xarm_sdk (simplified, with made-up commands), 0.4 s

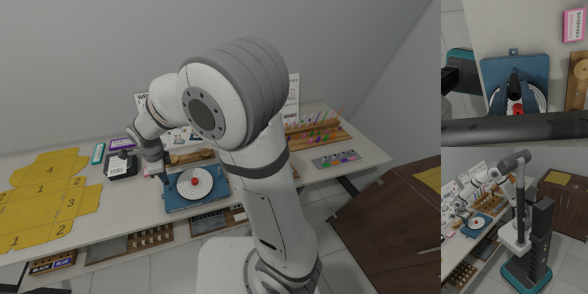R 358 363 997, -1 -1 -100, 96 26 -1, 19. Base. Camera 2 149 1544, 68 0 -74, 0 -100 0
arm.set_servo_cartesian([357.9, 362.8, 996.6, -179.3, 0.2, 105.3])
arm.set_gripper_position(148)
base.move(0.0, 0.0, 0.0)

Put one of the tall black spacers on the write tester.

arm.set_servo_cartesian([357.4, 362.6, 951.2, -180.1, 0.2, 105.3])
arm.set_gripper_position(96)
base.move(-0.2, 0.0, 0.0)
